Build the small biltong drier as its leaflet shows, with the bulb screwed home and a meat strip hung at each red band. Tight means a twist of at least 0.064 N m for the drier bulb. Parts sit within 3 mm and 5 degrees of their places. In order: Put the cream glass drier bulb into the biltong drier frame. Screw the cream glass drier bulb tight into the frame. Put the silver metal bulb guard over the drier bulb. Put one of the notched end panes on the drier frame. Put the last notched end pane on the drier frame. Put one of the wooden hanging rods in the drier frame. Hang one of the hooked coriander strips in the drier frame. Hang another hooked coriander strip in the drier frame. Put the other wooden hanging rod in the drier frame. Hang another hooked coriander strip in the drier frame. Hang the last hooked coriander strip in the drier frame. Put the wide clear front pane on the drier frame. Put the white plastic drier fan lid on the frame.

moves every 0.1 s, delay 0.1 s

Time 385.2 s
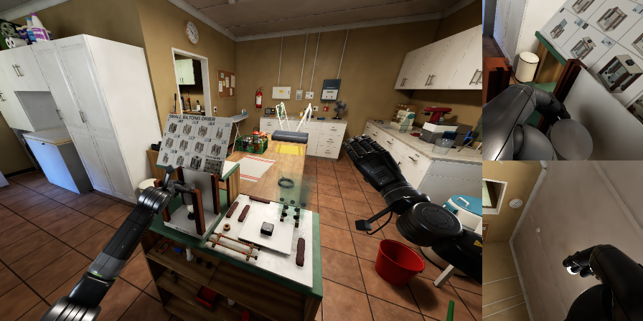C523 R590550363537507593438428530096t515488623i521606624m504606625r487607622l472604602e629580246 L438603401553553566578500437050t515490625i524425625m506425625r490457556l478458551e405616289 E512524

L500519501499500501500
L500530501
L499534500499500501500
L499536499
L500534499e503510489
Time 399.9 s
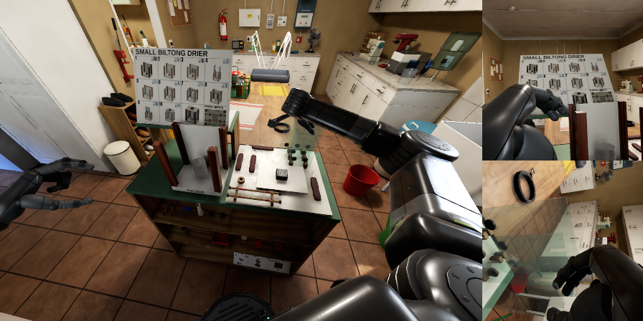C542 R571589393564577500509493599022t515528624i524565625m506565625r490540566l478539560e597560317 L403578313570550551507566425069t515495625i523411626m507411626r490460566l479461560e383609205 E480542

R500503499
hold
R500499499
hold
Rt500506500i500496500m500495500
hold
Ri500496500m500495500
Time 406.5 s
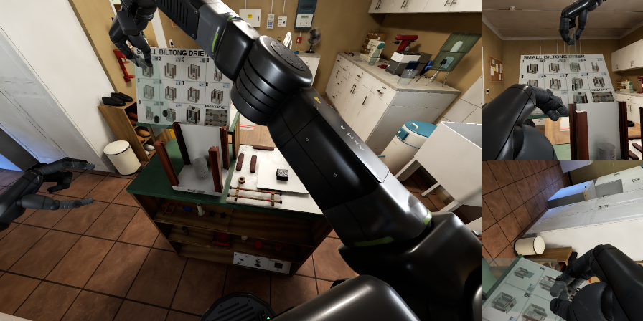C542 R431526380500583556400496506000t515540625i523555626m507553626r490543556l478542551e511520313 L403579313570550551507566425069t515495625i523411626m507411626r490460566l479461560e384609205 E480542

hold
hold
hold
hold
R503498498
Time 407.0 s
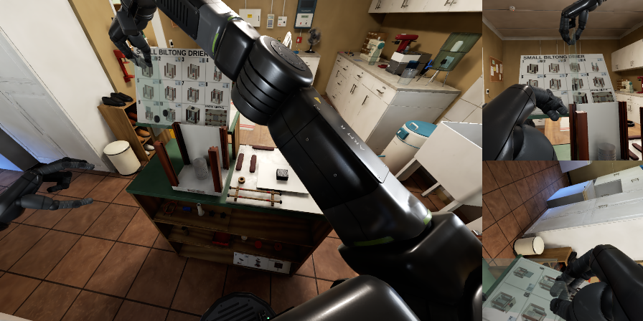C542 R431526380500583556400496506000t515540625i523555626m507553626r490543556l478542551e511520313 L403579313570550551507566425069t515495625i523411626m507411626r490460566l479461560e384609205 E480542

hold
Rm498492495
hold
hold
R502501499
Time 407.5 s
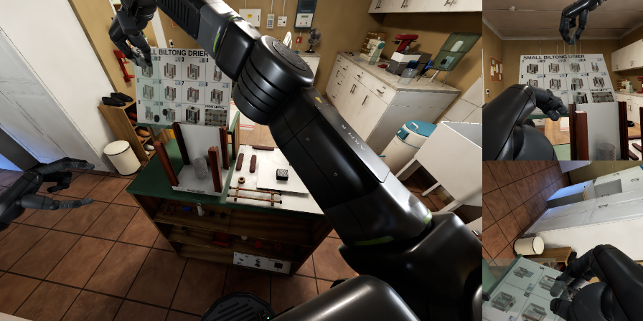C542 R431526380500583556400496506000t515540625i523555626m505553625r490543556l478542551e511520314 L403579313570550551507566425069t515495625i523411626m507411626r490460566l479461560e384609205 E480542

R503503499m500493497
R504504500501500501500
R504504500e510502507
R503503500e506500504
R502500499500499500500e500498499
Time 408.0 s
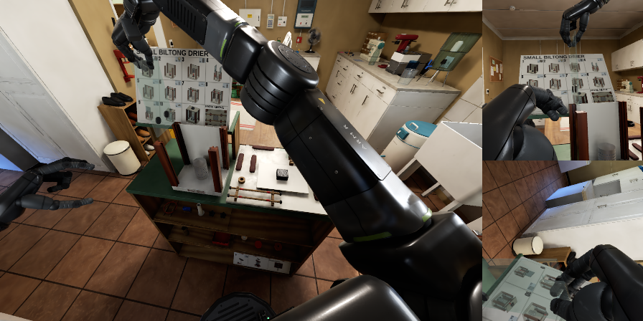C542 R432528381500582557400496506000t515540624i523555626m506554626r490543556l478542551e514522316 L403579313570550551507566425069t515495625i523411626m507411626r490460566l479461560e384609205 E480542

hold
hold
hold
hold
hold
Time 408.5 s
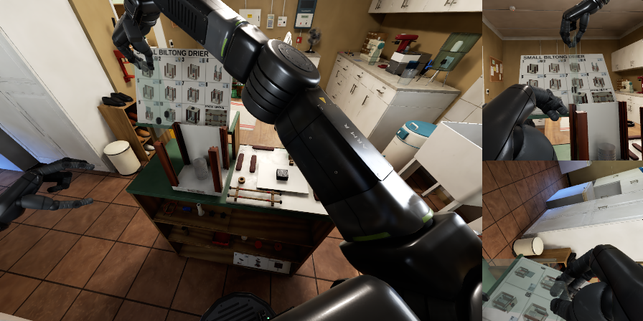C542 R431528381499582557400496505000t515540624i523555626m506554626r490543556l478542551e514521316 L403579313570550551507566425069t515495625i523411626m507411626r490460566l479461560e384609205 E480542

hold
R503499499
hold
R503498500
R503498500
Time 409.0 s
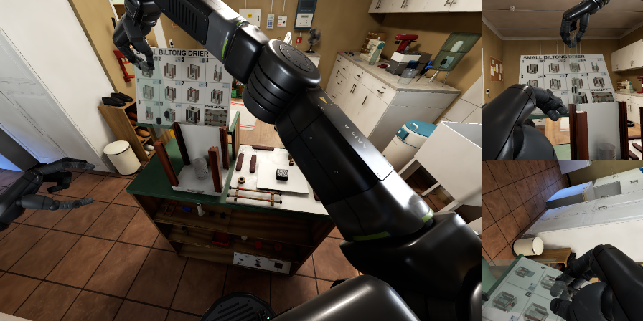C542 R432528381499582557400496505000t515540624i523555626m506554626r490543556l478542551e515522317 L403579313570550551507566425069t515495625i523411626m507411626r490460566l479461560e384609205 E480542

hold
hold
R502499498
R502499498499501500500t500515494
R501499498
